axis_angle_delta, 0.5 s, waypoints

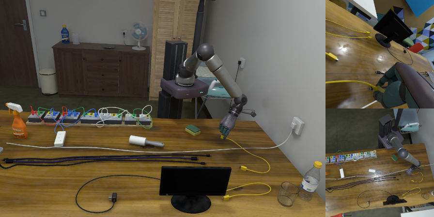R 552 -19 887, -14 -7 -99, 48 -88 0, 0, tips 15 36 124, 16 57 126, 7 46 63, -10 43 56, -22 42 50. Base. Camera 1424 -1006 1647, -77 47 -43, 49 87 7

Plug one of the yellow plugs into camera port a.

position: -12.6 -6.3 -3.2; rotation: 0.18 0.12 -0.98 1.4; gripper: 0.0; thumb: 0.2 1.7 -0.7; index: 0.3 -1.8 -0.7; middle: 0.0 0.0 0.0; ring: 0.0 0.0 0.0; little: 0.1 0.0 0.0
base: 0.0 0.0 0.0
